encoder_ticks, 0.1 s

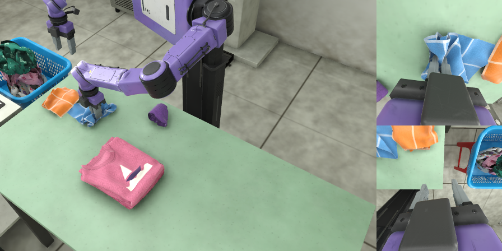R joints 56 84 116 131 -71 -98 52, 392 -303 943, 9 2 -100, 42 -91 2, 60. L joints 79 12 74 86 -76 -85 111, 451 -19 815, 0 0 -100, 17 -98 0, 10. Torso joints 784. Base. Camera 802 919 1835, -43 -48 -76, -74 67 0
2680,3001,3366,3540,1241,930,2641,60,2944,2188,2890,3027,1186,1084,3316,10,784,0,0,2048

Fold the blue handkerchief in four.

2681,2999,3366,3538,1242,929,2640,60,2940,2184,2890,3019,1182,1091,3310,6,784,0,0,2048
